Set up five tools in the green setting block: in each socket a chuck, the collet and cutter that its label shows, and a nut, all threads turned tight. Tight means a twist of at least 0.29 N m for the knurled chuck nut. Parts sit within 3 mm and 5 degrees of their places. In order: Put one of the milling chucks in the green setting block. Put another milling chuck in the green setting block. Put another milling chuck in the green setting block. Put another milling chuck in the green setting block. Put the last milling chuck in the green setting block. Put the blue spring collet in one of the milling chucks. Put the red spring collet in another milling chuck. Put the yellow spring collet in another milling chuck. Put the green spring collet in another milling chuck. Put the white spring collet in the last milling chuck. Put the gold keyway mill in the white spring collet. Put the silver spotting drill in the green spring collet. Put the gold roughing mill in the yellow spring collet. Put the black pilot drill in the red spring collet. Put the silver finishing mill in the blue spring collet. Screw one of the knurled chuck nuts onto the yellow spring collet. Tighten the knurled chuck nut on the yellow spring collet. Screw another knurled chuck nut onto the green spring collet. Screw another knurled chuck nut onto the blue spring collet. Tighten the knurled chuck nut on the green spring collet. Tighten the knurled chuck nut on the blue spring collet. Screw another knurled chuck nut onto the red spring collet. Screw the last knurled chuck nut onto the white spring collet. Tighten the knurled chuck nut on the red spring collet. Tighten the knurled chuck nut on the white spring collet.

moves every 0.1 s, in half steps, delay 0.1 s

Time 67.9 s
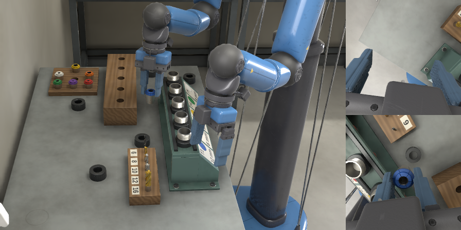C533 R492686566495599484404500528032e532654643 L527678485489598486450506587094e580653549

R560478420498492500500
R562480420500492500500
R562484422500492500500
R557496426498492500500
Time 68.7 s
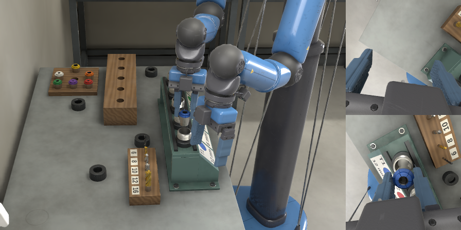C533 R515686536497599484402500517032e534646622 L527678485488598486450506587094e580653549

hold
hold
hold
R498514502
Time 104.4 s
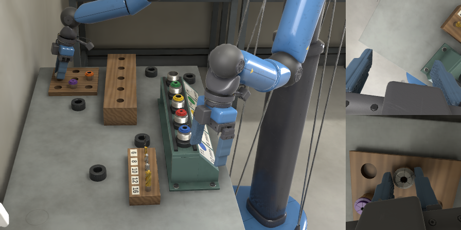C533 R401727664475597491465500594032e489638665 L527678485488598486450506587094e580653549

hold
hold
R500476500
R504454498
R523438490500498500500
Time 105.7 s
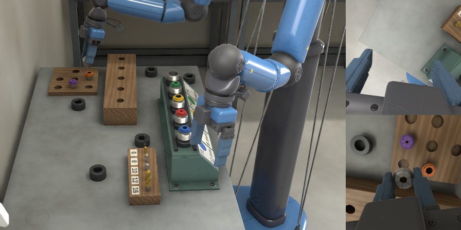C533 R433703651476596490458499591032e524654661 L527678485489598486450506587094e580653549

R591470460500492500500
R593472461500492500500
R591472462500492500500
R591472462500492498500
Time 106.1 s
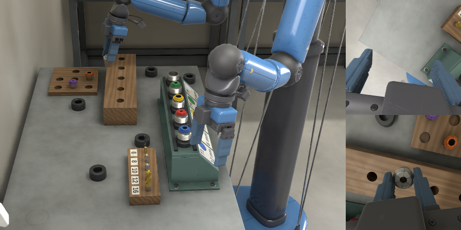C533 R453696643477597488454499589032e542656662 L527678485489598486450506587094e580653549

R591472462498492498500
R591472462498494500500
R593470463500494500500
R593470463500492500500
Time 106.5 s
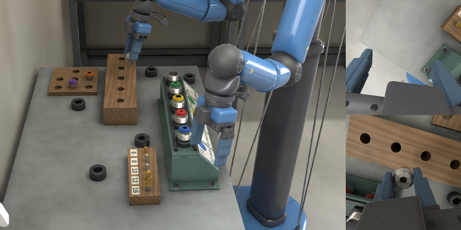C533 R473690635477597487449499586032e557655667 L527678485489598486450506587094e580653549

R591472462498492500500
R591474462498494498500
R591478462500494498500
R585492464
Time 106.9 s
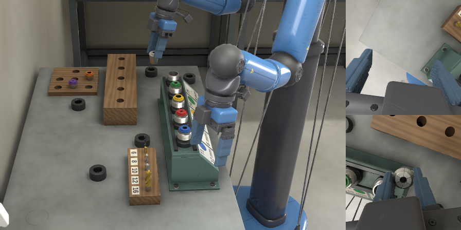C533 R493684626478597486445499584032e567651678 L527678485488598486450506587094e580653549

R574508469498496500500
R550520479498496500500
R525528488
R508520495
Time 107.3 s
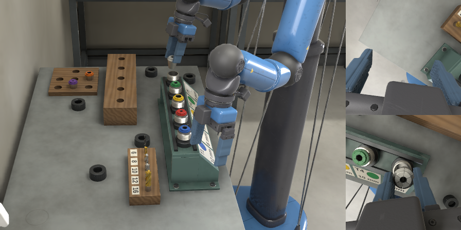C533 R507686621478596485443499582032e565648692 L527678485488598486450506587094e580653549

R502506498
hold
hold
R502512500500498498500
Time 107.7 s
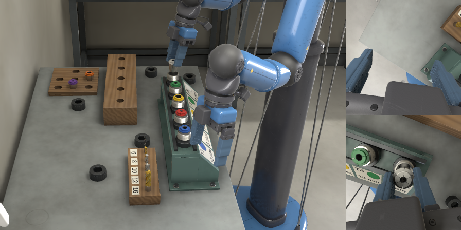C533 R507688621478597485443500582032e565648694 L527678485489598486450506587094e580653549

R502526500
R500530500
R500530500
R500524500
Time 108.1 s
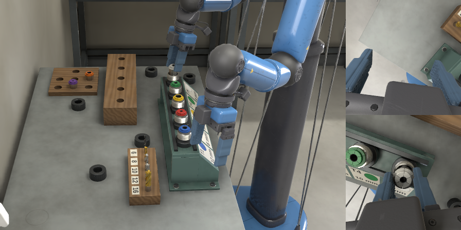C533 R507693620479597485442500581032e565648694 L527678485488598486450506587094e580653549

R500516500500500500511
R500508500
hold
hold
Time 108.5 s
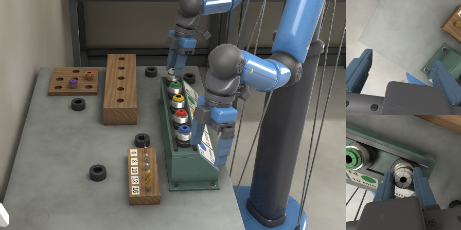C533 R507696621479597485442500581032e565647694 L527678485488598486450506587094e580653549

hold
hold
hold
hold
R502478498
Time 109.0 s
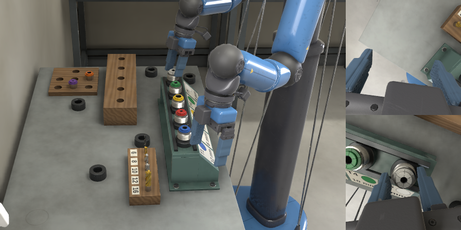C533 R507697620480597485442500581043e565647694 L527678485489598486450506587094e580653549

R500460494500498500500
R492464471500492500500
R486476443500486500500
R480488420502482500500
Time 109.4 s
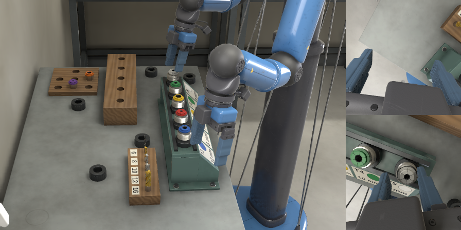C533 R507690618480597484440500580043e563649691 L527678485488598486450506587094e580653549

R477498406502478500478
R477502402500476500500
R479504402498474500500
R479504402498472500500
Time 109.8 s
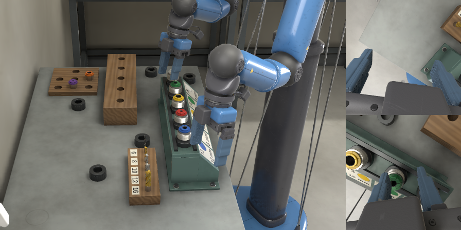C533 R502689598482597482428499569043e550655675 L527678485489598486450506587094e580653549

R479504404500472500500
R479504404500472500500
R477506402498472500500
R477508402498472500500
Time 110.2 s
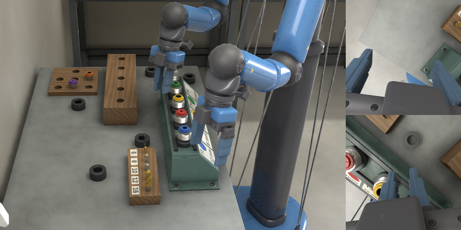C533 R497691576487597479415500552021e540656657 L527678485488598486450506587094e580653549

R479512404498472500500
R479520406498474500500
R480530412498476500500
R483546425498478500500
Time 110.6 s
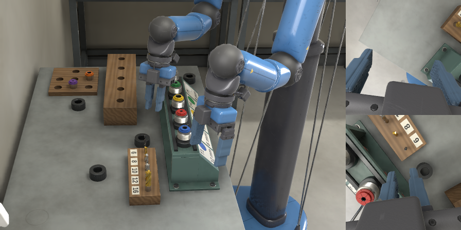C533 R492694554492597476406500533021e532652639 L527678485489598486450506587094e580653549

R486558443500480502500
R492552467500486502500
R499538488498492500500
R500520498
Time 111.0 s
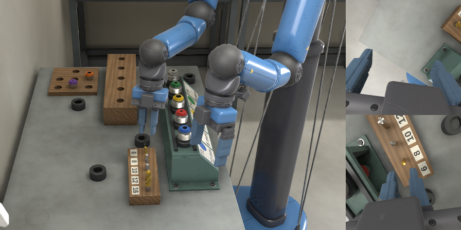C533 R489705541495597475402500518021e527648628 L527678485489598486450506587094e580653549

R500506502
hold
hold
R499514492
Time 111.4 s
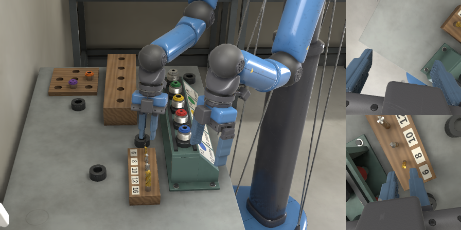C533 R489708541496597474401500517021e526648628 L527678485488598486450506587094e580653549

R497530482
R497544484
R498550494
R498540498
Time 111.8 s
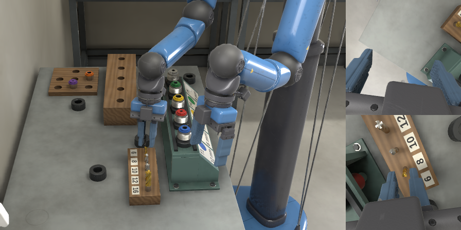C533 R489714538496597475401500517021e525646625 L527678485488598486450506587094e580653549

R500526500
R500512502
hold
R500500500
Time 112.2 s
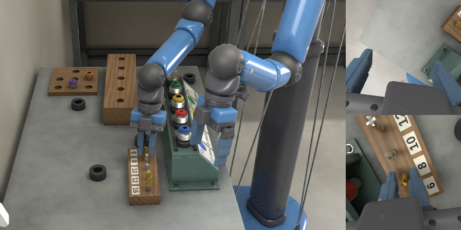C533 R488720538496597474401500517021e524645623 L527678485488598486450506587094e580653549

R500500500500500500479
hold
hold
hold
hold
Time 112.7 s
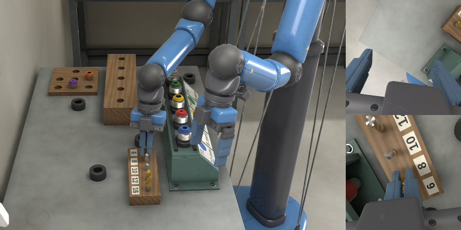C533 R488721538496597474401500517007e524645623 L527678485488598486450506587094e580653549

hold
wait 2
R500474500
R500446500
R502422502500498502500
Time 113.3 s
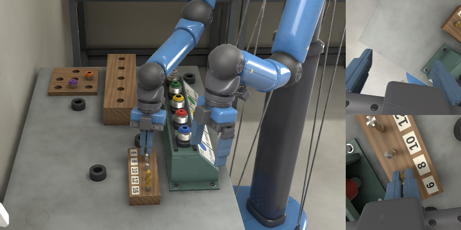C533 R488718538496597474401500517007e525646624 L527678485489598486450506587094e580653549

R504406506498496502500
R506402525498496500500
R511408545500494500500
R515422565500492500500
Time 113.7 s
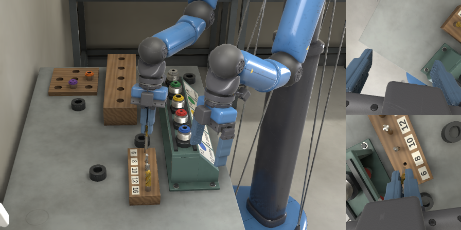C533 R489699540495596473401499515008e526648628 L527678485488598486450506587094e580653549

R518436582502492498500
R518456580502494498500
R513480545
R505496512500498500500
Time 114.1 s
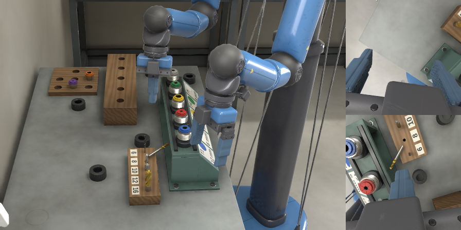C533 R493684556497596473400499510000e531652639 L527678485488598486450506587094e580653549

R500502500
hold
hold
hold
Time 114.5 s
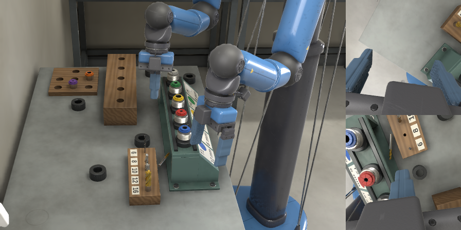C533 R493684558497596473400499509000e531653640 L527678485488598486450506587094e580653549

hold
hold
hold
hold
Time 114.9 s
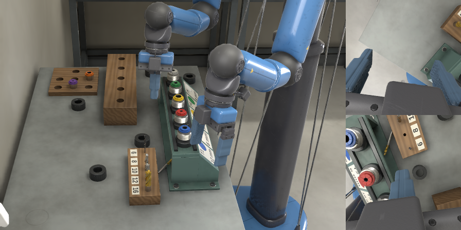C533 R493684558497596473400500509000e531653640 L527678485488598486450506587094e580653549

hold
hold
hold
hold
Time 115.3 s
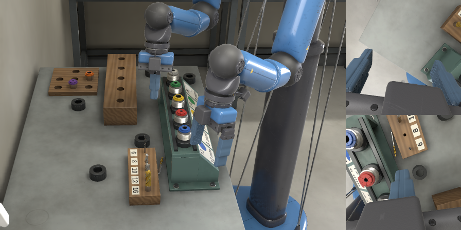C533 R493684558497596473400500509000e531653640 L527678485489598486450506587094e580653549

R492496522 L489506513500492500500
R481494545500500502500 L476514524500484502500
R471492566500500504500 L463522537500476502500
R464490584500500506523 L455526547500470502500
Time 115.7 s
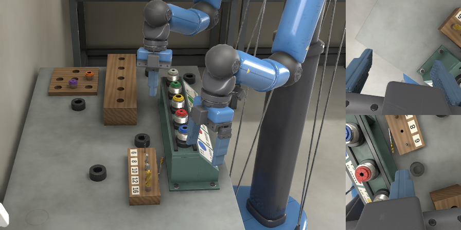C533 R491683562496596473400499509000e532654643 L524679488489598486445506583094e580653551

R459488591500500506500 L454526549500468504500
R459488593500500506500 L459526545500468504500
R461488591500500506500 L459524541500468504500
R462488589499500508500 L461524539500466504500
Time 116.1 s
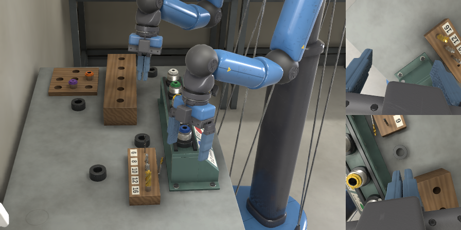C533 R482681582492596472401495509013e536656654 L514685498491598483427505568094e579653555

R459488591499500508500 L463522537498466504500
R459488591499500508500 L465522536498466504500
R459488591500500506500 L463522537500466504500
R459488591500500506500 L463522539500468504500
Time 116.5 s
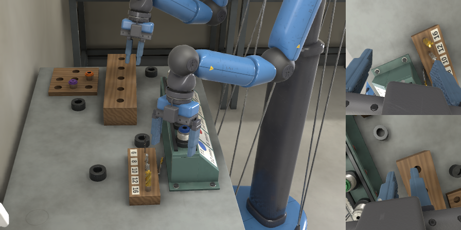C533 R474678602487595471401489509023e541656661 L506691506493598479411504546094e577653557

R460488589500500506500 L463522539498468504500
R462490582502500506500 L463522539498466504500
R472492562 L459524541498466502500
R481494541 L457528543498468502500
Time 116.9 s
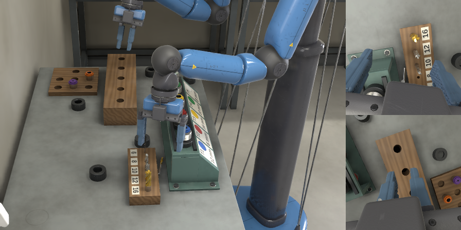C533 R465675622483594470401485509023e543656662 L498696515497597477402502522094e573652559

R491498519500500502500 L459532543498468504500
L463534541498470502500
L474530528500478502500
L487526515500486502500
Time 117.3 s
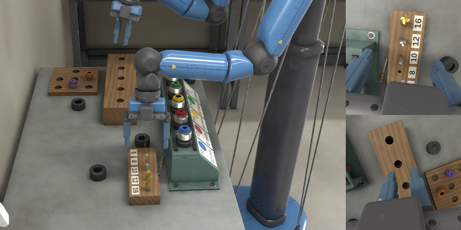C533 R463675627482594470402484509023e542656662 L488703525502597474400501497094e565650560

L496514506
hold
hold
hold
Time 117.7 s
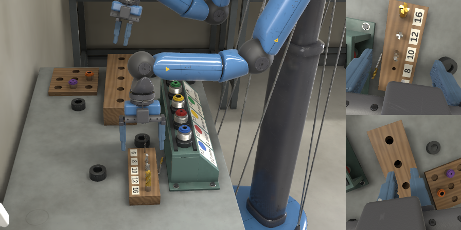C533 R463675627482594470402484509023e542656662 L487706527503597474400500491094e563649561

L500500500
R498498500
hold
hold
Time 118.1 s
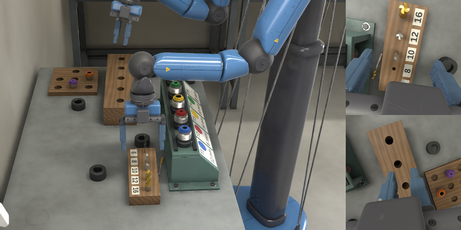C533 R462675627482594470402484509023e542656662 L487707527503597474400500491094e563649561

R500500500
hold
L500504500
L503522492500498500500
L503544486
L503560486
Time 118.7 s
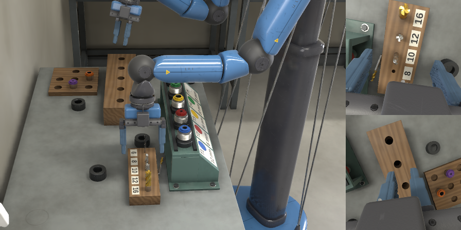C533 R462675627482594470402484509023e542656662 L487710525503597474400500490094e563649560

L503566490
L502564494
L500558498
L500544502
